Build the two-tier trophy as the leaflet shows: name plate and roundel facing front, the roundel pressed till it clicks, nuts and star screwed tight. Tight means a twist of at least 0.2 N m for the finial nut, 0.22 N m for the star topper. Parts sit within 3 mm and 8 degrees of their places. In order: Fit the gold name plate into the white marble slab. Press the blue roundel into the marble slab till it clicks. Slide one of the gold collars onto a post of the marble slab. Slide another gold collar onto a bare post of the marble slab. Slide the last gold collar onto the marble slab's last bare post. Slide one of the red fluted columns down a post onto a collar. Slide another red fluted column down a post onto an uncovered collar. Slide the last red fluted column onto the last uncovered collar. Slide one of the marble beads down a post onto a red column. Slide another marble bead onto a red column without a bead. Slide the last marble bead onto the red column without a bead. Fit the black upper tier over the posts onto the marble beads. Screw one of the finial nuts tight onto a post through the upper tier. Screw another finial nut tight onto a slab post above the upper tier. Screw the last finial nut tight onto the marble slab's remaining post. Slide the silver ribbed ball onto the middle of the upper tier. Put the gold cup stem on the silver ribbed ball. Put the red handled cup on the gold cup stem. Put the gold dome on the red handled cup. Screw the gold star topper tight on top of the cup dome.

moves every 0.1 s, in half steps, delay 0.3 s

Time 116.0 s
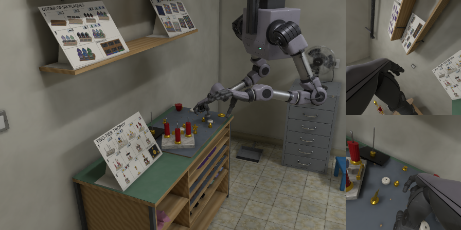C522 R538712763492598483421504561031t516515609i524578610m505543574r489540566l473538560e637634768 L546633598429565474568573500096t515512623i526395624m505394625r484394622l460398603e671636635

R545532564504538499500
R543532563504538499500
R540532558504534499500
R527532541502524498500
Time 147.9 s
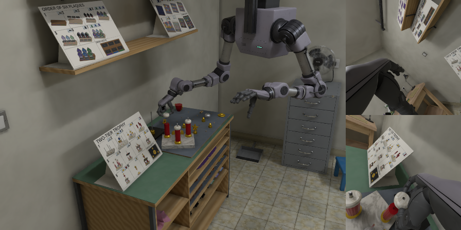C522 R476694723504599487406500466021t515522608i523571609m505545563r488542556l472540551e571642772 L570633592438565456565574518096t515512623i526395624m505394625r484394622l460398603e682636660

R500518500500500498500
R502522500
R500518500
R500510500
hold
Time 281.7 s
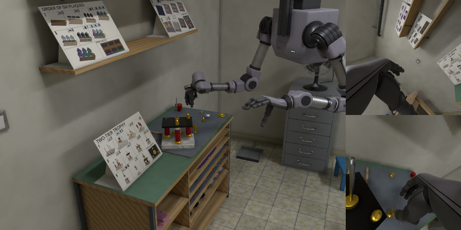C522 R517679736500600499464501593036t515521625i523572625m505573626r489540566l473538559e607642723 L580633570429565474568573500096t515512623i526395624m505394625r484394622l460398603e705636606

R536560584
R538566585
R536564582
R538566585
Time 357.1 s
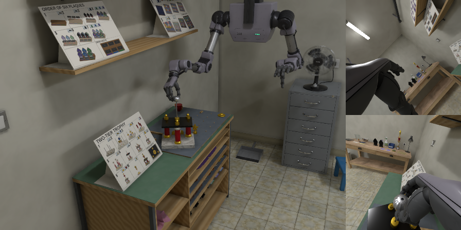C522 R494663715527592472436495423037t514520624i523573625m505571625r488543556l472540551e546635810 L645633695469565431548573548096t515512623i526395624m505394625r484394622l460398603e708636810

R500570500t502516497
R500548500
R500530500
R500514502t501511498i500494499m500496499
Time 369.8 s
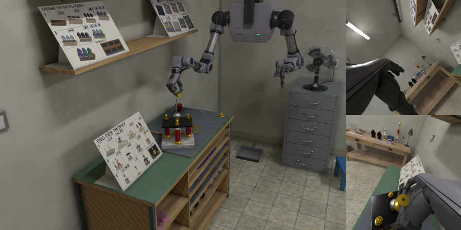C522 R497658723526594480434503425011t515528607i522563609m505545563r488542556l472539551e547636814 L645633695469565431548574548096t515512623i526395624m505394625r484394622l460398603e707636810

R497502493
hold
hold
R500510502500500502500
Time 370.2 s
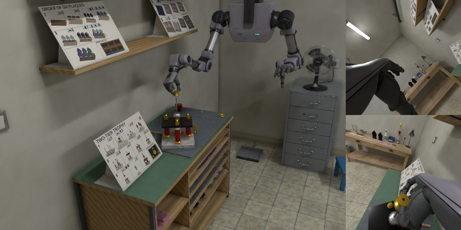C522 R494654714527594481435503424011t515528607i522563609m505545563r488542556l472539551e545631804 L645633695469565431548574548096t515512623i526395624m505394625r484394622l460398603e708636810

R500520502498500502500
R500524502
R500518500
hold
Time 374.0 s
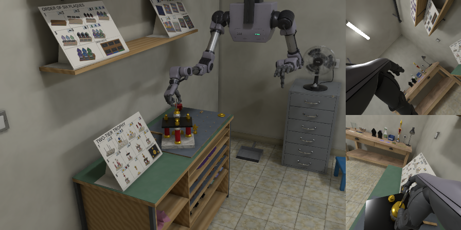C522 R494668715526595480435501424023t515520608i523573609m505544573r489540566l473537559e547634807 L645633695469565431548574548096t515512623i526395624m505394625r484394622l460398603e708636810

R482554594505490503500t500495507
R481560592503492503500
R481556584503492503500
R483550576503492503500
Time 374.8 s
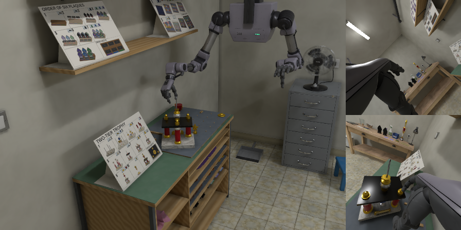C522 R487675744523596487442502418042t515507620i524585621m505544574r489540566l473537560e539637835 L645633696468565431548573548096t515512623i526395624m505394625r484394622l460398603e708636810

hold
R500500500
B499500499
B493502490
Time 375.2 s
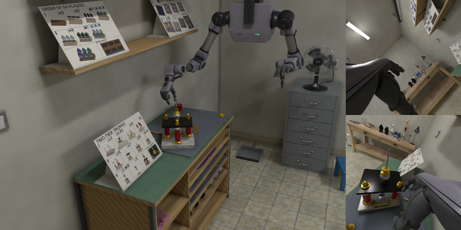C522 R486679749523597487444502417042t515507620i524585621m505543574r489540566l473537560e537636841 L645633695469565431548573548096t515512623i526395624m505394625r484394622l460398603e708636810

B481504473
B467507454
B457510442
B453511436
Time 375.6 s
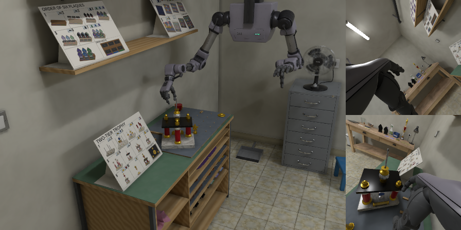C522 R485678755522597486441502419042t515507620i524585621m505544574r489540566l473537560e540636846 L643633697466565432549574546096t515512623i526395624m505394625r484394622l460398603e709636810

B457511440
B464509450
B476506467
B490502485
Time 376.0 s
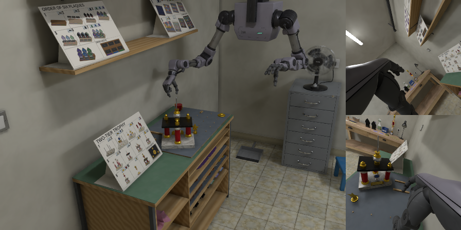C522 R489679791520596483430503429042t515507620i524585621m505544574r489540566l473537560e553636868 L636633709457565438556573539096t515512623i526395624m505394625r484394622l460398603e716636811

hold
hold
hold
hold
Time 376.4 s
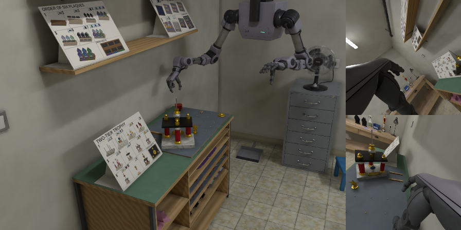C522 R493679810519596482424502435042t515507620i524585621m505544574r489540566l473537560e566636884 L632633716452566442559573534096t515512623i526395624m505394625r484394622l460398603e722636810

hold
R500502502
R503512515
R503524531502500502500
R504540552503498503500
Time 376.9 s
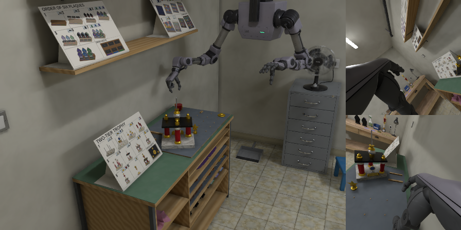C522 R492679809519597482424502435042t515507620i524585621m505544574r489540566l473537560e565636884 L632633715452565442559574534096t515512623i526395624m505394625r484394622l460398603e722636810

R508554565503498503500
R509564578505498503500
R511568585505498505500
R509566584505498505500
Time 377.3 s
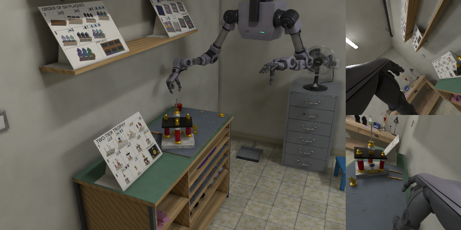C522 R492685816518597483425502434042t515507620i524585621m505544574r489540566l473537560e567635892 L632633715452565442559573534096t515512623i526395624m505394625r484394622l460398603e722636810

R509566584505498505500
R508566582503498503500
R508566580503498503500
R507562576505498505500
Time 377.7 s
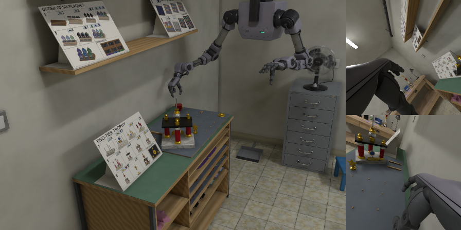C522 R494697831515598486425502434042t515507620i524585621m505544574r489540566l473537560e570633901 L632633715452565442559573534096t515512623i526395624m505394625r484394622l460398603e722636810

R509558570505498505500
R506546545
R503538523
R499520504
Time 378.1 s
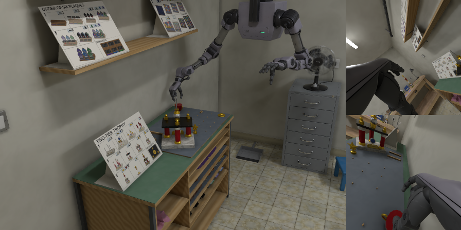C522 R495711848513599490426502432042t515507620i524585621m505544574r489540566l473537560e572631908 L632633715452565442559573534096t515512623i526395624m505394625r484394622l460398603e722636810

R500508500
hold
hold
hold
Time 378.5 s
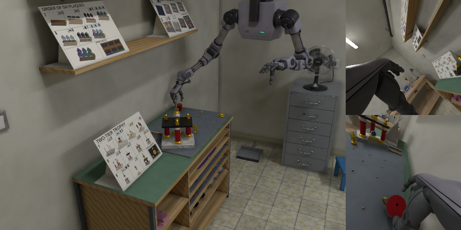C522 R496718854511599490427502432042t515507620i524585621m505544574r489540566l473537560e572631907 L632633715452565442559573534096t515512623i526395624m505394625r484394622l460398603e722636810

hold
hold
R498498500
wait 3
R502514498
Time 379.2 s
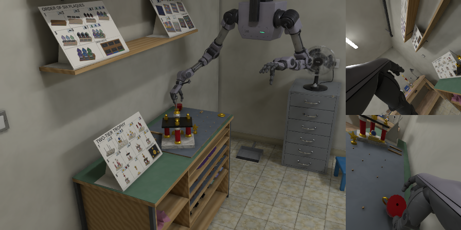C522 R496718854511599491427502432042t515507620i524585621m505544574r489540566l473537560e572631907 L632633715452565442559573534096t515512623i526395624m505394625r484394622l460398603e722636810

R502528498500502500500
R504538499
R502538498500502500500
R500532500
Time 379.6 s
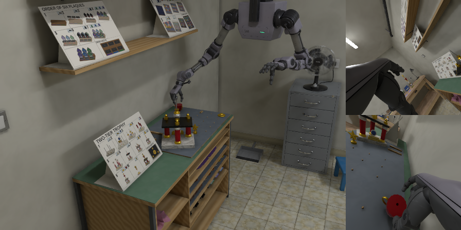C522 R496720854511599491427502432042t515507620i524585621m505544574r489540566l473537560e572632907 L632633715452565442559573534096t515512623i526395624m505394625r484394622l460398603e722636810

R500522500
hold
hold
R500500500
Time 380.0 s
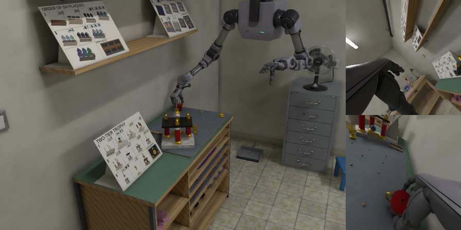C522 R496727854511599490426502433042t515507620i524585621m505544574r489540566l473537560e571634900 L632633715452565442559574534096t515512623i526395624m505394625r484394622l460398603e722636810

Rt500503495i500497495
Rt501504493i500495493
Rt500504493i500496493
Rt500505493i500496493
Rt500505495i500495496
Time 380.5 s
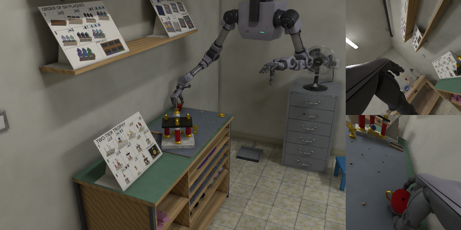C522 R496728854511599490426502433041t515508619i524584620m505544574r489540566l473537560e571634900 L632633715452565442559574534096t515512623i526395624m505394625r484394622l460398603e722636810

Rt500503501i500497501
R500500500t500507502i499491501m500500497r500500497l500500498
Rt501512501i499486499l500500497
R500492500t502515499i499485497m500500497r500500497
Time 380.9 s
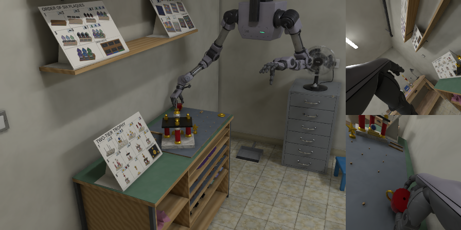C522 R496728854511599491426502433033t515513610i524580611m505544574r489540566l473537560e571634900 L632633715452565442559573534096t515512623i526395624m505394625r484394622l460398603e722636810

R500476500t502515497i499486496m500500497r500500497l500500497
R500464502m500500497r500500497
R498462500m500500497r500500497l500500498
R500472500m500500497r500500497l500500498
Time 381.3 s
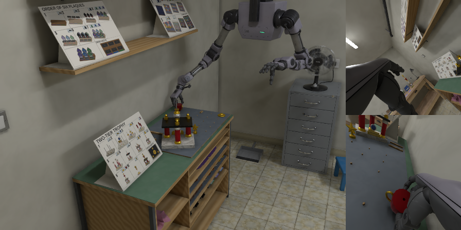C522 R497727854511599490426502433032t514514613i524578613m505544571r489540563l473537557e571634900 L632633715452565442559573534096t515512623i526395624m505394625r484394622l460398603e722636810

hold
Rm500500497r500501497l500501498
hold
Rm500500497l500501498
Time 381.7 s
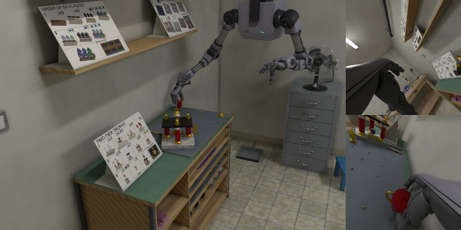C522 R496720854511599491426502433032t514514613i524578613m505544567r489540559l473537554e572632906 L632633715452565442559574534096t515512623i526395624m505394625r484394622l460398603e722636810

Rt503514498m500501498r500501499l500501499 B501501500
B503505498
B506512495
Rr500501499l500501499 B509518491
B512524488
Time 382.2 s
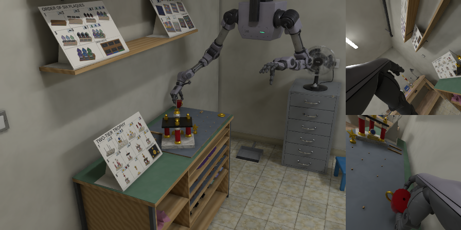C522 R496720854511599491426502433032t514514613i524578613m505544564r488541557l473538552e572632906 L632633715452565442559573534096t515512623i526395624m505394625r484394622l460398603e722636810

B515530485
B517536483
B520541481
B522546478
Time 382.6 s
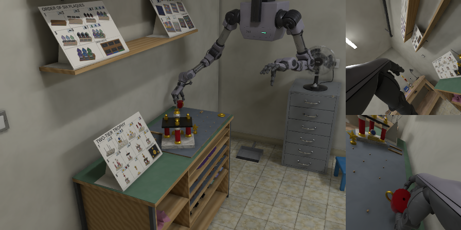C522 R499720851511599490424502435033t515514613i524578613m505545563r488543555l472540551e576632901 L632633709450565443559573533096t515512623i526395624m505394625r484394622l460398603e724636801

B525550476
B527554474
R500500498 B529558472
B531561470
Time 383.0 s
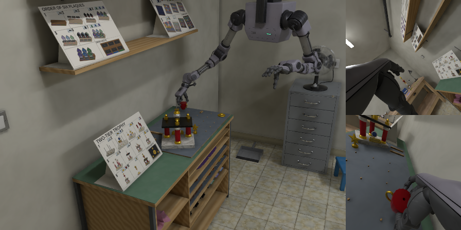C522 R507720842511599490421502439033t515514613i524578613m505545563r488543555l472540551e586632887 L631633693447565446561573529096t515512623i526395624m505394625r484394622l460398603e728636780

B533565469
B533566468
B534567467
B534567467
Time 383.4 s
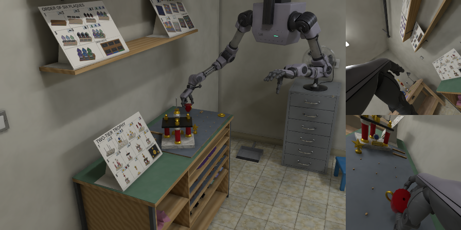C522 R518720827510599489416502446033t515514613i524578613m505545563r488543555l472540551e603632862 L628633667443565450564573524096t515512623i526395624m505394625r484394622l460398603e732636741

B535567468
B535569467
B535568467
B533566468
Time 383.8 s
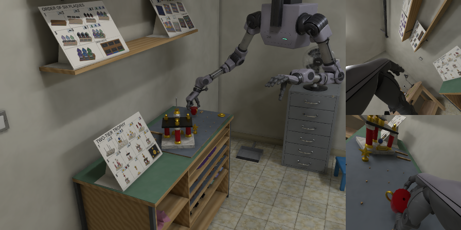C522 R526720812509599488412502453033t515514613i524578613m505545563r488543555l472540551e612632843 L623633644439565455565573518096t515512623i526395624m505394625r484394622l460398603e733636713

B532563469
B531561470
B529558472
B527555474
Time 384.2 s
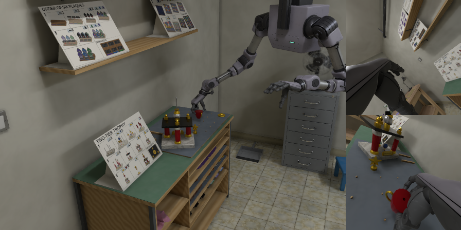C522 R534720794507599487408502462033t515514613i524578613m505545563r488543555l472540551e623632817 L615633617435565461567573512096t515512623i526395624m505394625r484394622l460398603e731636676

B526552475
B523546478
B520541480
B518536483
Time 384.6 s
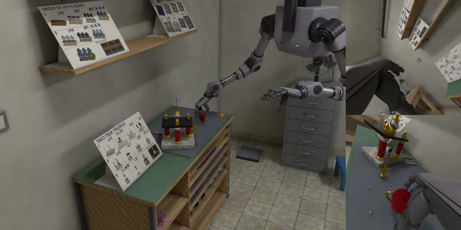C522 R540720778506599487405502470033t515514613i524578613m505545563r488543555l472540551e630632794 L606633595432565467568573506096t515512623i526395624m505394625r484394622l460398603e727636644

B516532484
Rt504515497l500501500 B512525488
B509519491
B506513494
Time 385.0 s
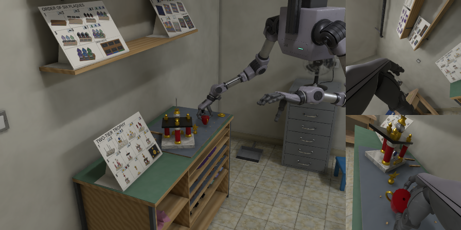C522 R543720766506599486403502476033t515514613i524578613m505545563r488543555l472540551e635632776 L598633580430565471568573502096t515512623i526395624m505394625r484394622l460398603e722636621

B503507497
hold
hold
hold
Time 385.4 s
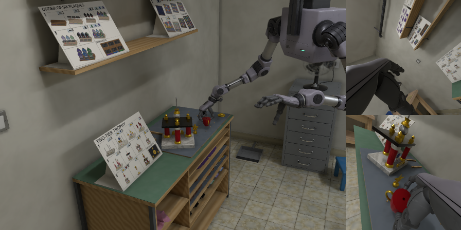C522 R545720760505599486402502478033t516514613i524578613m505545563r488543555l472541551e636632768 L594633573429565473568573500096t515512623i526395624m505394625r484394622l460398603e719636611

hold
Rt501514497
hold
hold
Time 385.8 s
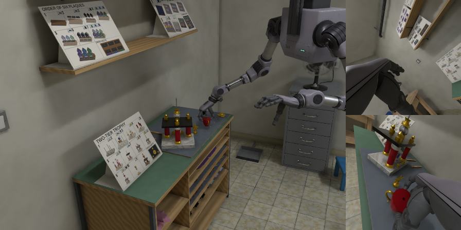C522 R545720760505599486402502478033t516514613i524578613m505545563r488543555l472541551e636632767 L594633572429565473568573500096t515512623i526395624m505394625r484394622l460398603e719636610

R492482492500510500500
R483464484500520500500
R477446476500530500500
R473438473500536500500
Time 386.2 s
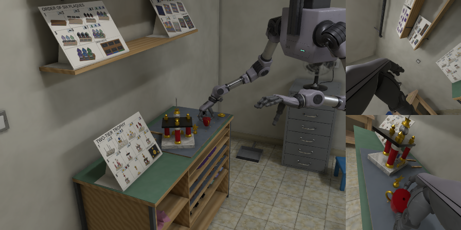C522 R545720760505599486402502478033t515514612i524578613m505545563r488543555l472541551e636632767 L594633572429565473568573500096t515512623i526395624m505394625r484394622l460398603e719636610

R469432472500540500500
R466430470500540500500
R466430472502540500500
R468430470502540500500
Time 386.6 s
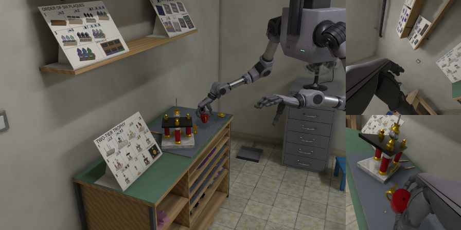C522 R540708755502599485400502501033t515514612i524578613m505545563r488543555l472541551e640634765 L594633572429565473568573500096t515512623i526395624m505394625r484394622l460398603e719636610

R468430470500540500500
R468432470500540500500
R468432470500538500500
R468432468500538500500
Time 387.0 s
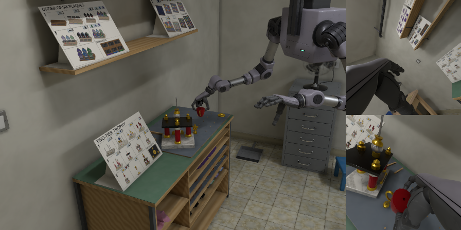C522 R534696750498599486403502526033t515514612i524578613m505545563r488543555l472541551e639636761 L594633572429565473568574500096t515512623i526395624m505394625r484394622l460398603e719636610

R468432470500540500500
R468430470500540498500
R468432470500538498500
R468432470502538498500
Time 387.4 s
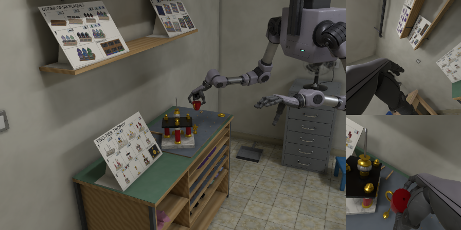C522 R527682744494599487414502551033t515514612i524578613m505545563r488543555l472541551e632639751 L594633572429565473568574500096t515512623i526395624m505394625r484394622l460398603e719636610

R466430468502540498500
R466432468500540498500
R466434470500538498500
R466434470500538498500
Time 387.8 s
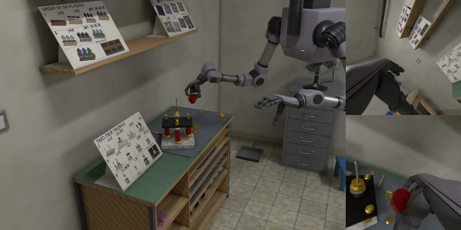C522 R520665737490599490435502576033t515514612i524578613m505545563r488543555l472541551e617640733 L594633572429565473568574500096t515512623i526395624m505394625r484394622l460398603e719636610

R463440465502538500500
R459450462502538500500
R453466454500540500500
R447478453500540498500
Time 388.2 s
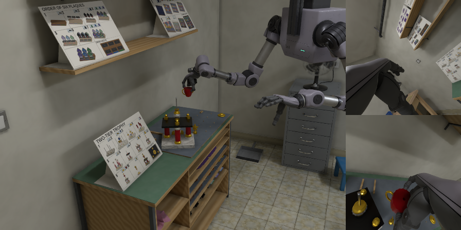C522 R513651731488599492459502591033t515514612i524578613m505545563r488543555l472541551e602634719 L594633572429565473568574500096t515512623i526395624m505394625r484394622l460398603e719636610

R442490448500538498500
R444496448500536500500
R458506460500528500500
R475514476500518500500
